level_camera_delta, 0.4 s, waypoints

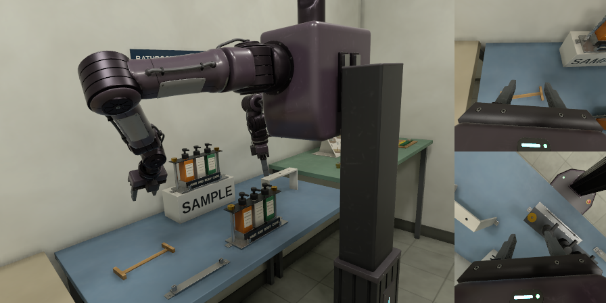R 135 361 1191, 12 99 6, -4 7 -100, 60. L -306 344 948, -37 77 52, 82 0 57, 60. Base. Camera 589, -1 22 98, 100 7 0

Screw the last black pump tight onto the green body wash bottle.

R511496552504422481500 L500500500500500500500 B500500500
